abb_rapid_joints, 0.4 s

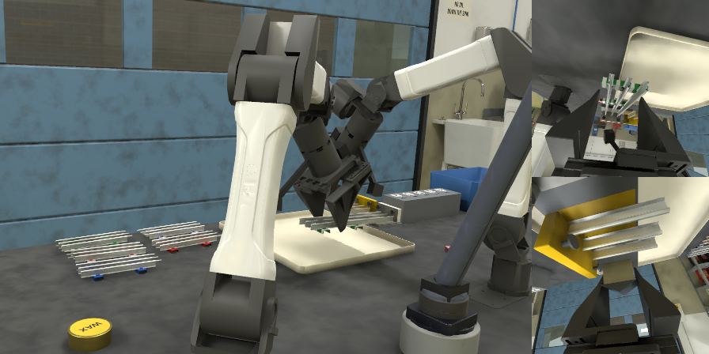R joints 16 -2 115 33 103 21, 415 -221 105, 59 -6 -81, 14 99 3, 44. L joints 53 23 86 46 67 -39, 298 -81 97, -6 -55 -83, 99 -12 0, 64. Camera -381 620 366, 76 -62 -20, -62 -78 5
T_ROB_R: MoveAbsJ [16.1,-2.1,114.8,33.0,102.8,20.9], vmax, fine, tool0;
T_ROB_R: g_MoveTo 44.2;
T_ROB_L: MoveAbsJ [52.9,22.5,85.6,46.1,67.3,-38.5], vmax, fine, tool0;
T_ROB_L: g_MoveTo 64.4;

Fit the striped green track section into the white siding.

T_ROB_R: g_MoveTo 34.2;
T_ROB_L: MoveAbsJ [51.1,18.7,85.7,50.2,66.6,-40.1], vmax, fine, tool0;
